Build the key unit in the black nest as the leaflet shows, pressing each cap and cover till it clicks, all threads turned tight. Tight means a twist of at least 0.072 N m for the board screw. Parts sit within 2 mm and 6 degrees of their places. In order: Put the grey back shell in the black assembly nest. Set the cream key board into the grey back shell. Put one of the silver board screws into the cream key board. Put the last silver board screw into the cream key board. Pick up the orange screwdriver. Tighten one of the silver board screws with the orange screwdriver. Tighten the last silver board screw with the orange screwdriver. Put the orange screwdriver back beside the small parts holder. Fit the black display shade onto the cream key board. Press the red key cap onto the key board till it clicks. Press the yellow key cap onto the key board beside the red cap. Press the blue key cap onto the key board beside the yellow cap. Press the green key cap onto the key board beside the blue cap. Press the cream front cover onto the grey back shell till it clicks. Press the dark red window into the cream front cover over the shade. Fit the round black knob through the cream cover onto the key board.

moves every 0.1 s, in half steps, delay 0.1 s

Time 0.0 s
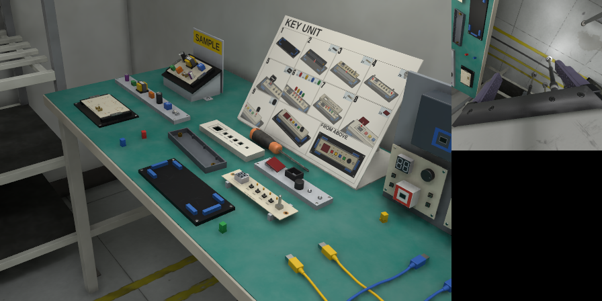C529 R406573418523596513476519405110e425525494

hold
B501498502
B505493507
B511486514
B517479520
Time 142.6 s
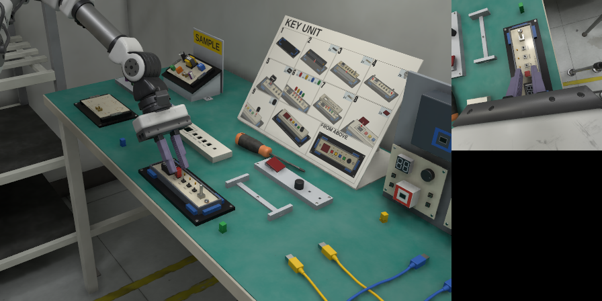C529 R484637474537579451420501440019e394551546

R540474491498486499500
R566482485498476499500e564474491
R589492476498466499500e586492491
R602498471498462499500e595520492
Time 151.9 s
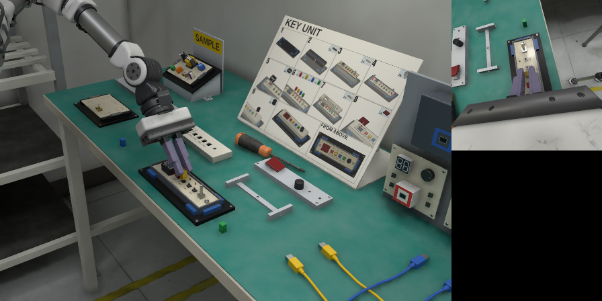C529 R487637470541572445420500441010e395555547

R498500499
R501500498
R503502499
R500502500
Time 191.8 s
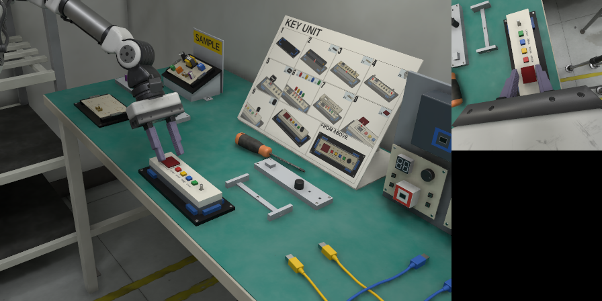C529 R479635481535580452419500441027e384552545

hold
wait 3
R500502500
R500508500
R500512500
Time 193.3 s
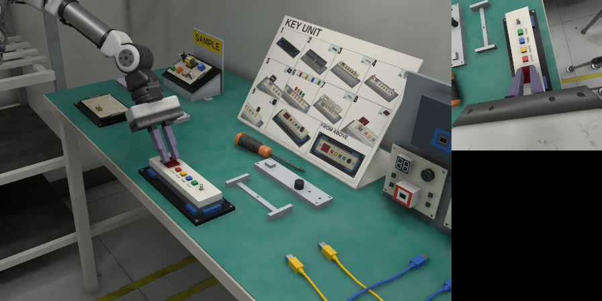C529 R479636481537579451419501441014e383555546

R502504501501500503500
hold
hold
hold
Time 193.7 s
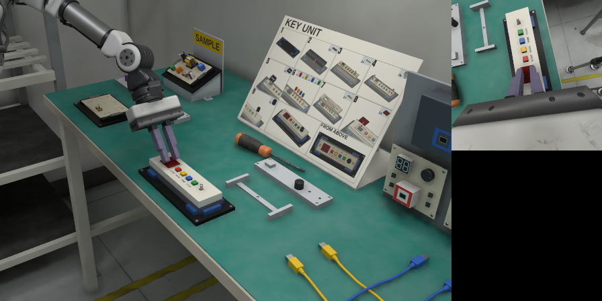C529 R479636481536579451419500441014e383555546

hold
R504496498502500501500
R512488496
R533488494
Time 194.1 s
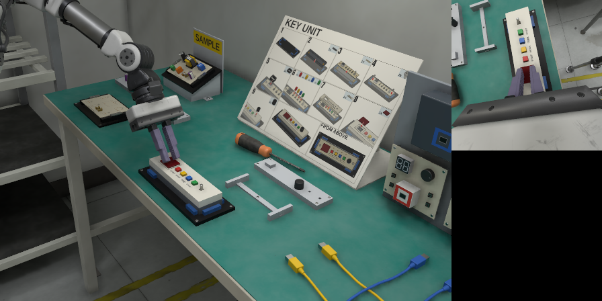C529 R480636481536580452419500441014e385553546

R556492492498500499504
R584496487
R601498484497500498508
R610502481
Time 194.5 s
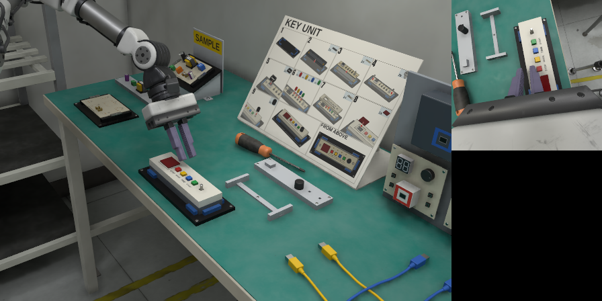C529 R494634479536579451419500441014e401556547

R612504482498498496506
R612504482498498496500
R611506483496500495504
R612506482
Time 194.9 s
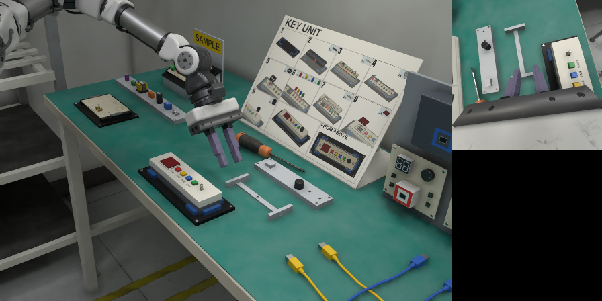C529 R517634475538577449420500441029e421563544

R611508483497498498503
R605506485497498498500
R594506487498500496500
R567504490
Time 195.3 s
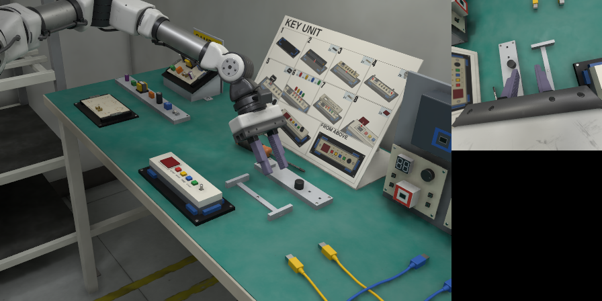C529 R540636472539575447420499441033e439571536

R542502495
R520500499
hold
hold
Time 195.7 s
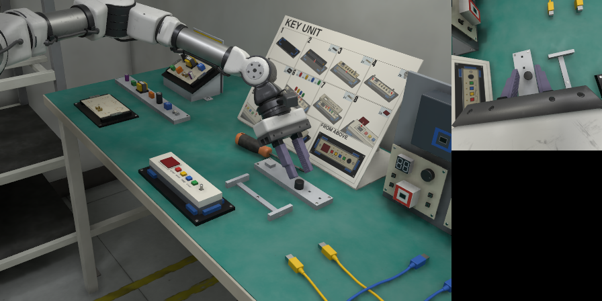C529 R548636470539575446419500441033e444573534

hold
hold
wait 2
R499512502498500499500
R499524502
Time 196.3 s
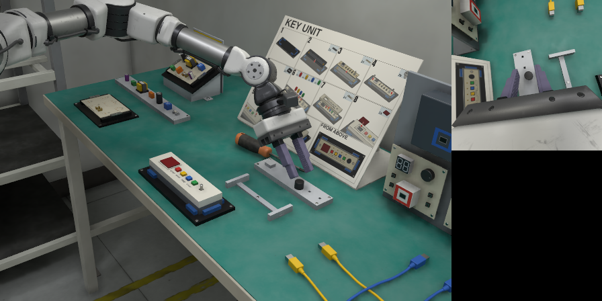C529 R548637470540574446419500441033e443573534

R499530502
R500528500500498500479
R501518498
hold
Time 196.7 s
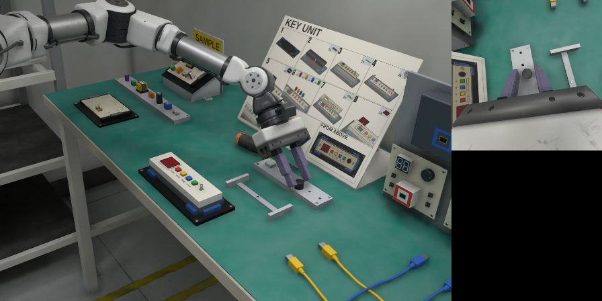C529 R548642471540574446420500440033e443576534

R500502500
hold
hold
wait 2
R499488502500500500490
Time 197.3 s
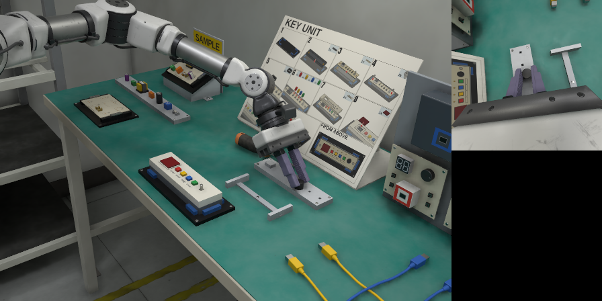C529 R548642471540574446420500440019e443577533

R497474501
R482464495
R462462488
R435472482
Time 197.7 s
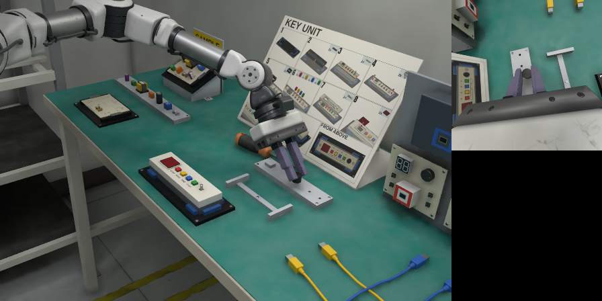C529 R544636470541574447420500440018e440571536

R414482477
R400488473e441450525
R395488472e442446521
R392490470497500501500e444442515
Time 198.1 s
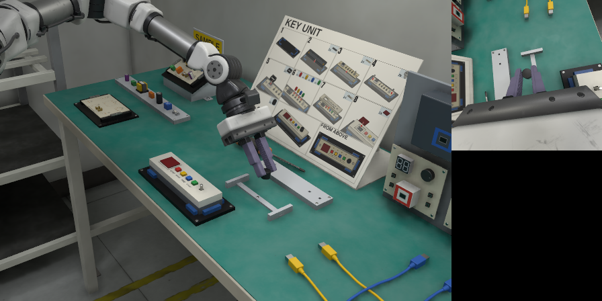C529 R524633464541574447420501440018e428560541

R392490470e444442510
R398494472e449446507
R410496475
R435500482
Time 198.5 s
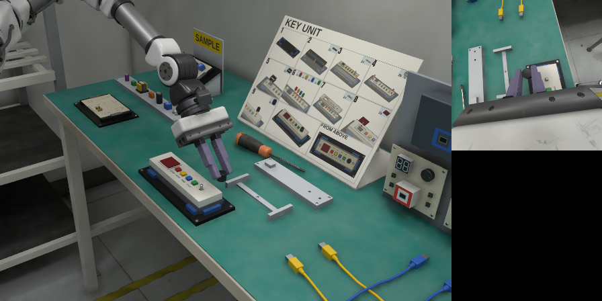C529 R502632458541574446420500439018e418548542

R459506489
R482506495
hold
hold
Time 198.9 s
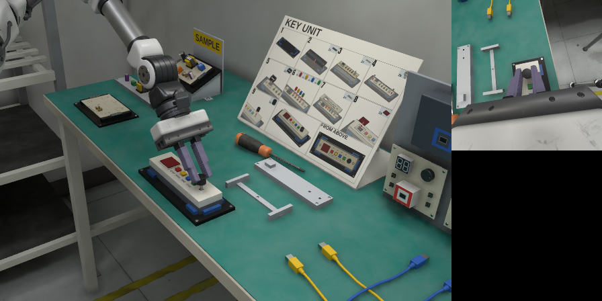C529 R497632457541574446420500440018e416545542

hold
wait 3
R502506501
R502512501
hold
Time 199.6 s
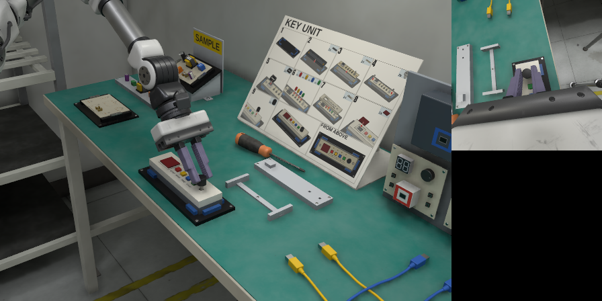C529 R497634457541574446420500440018e417546542

hold
R500500500
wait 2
R500506500
R500512500
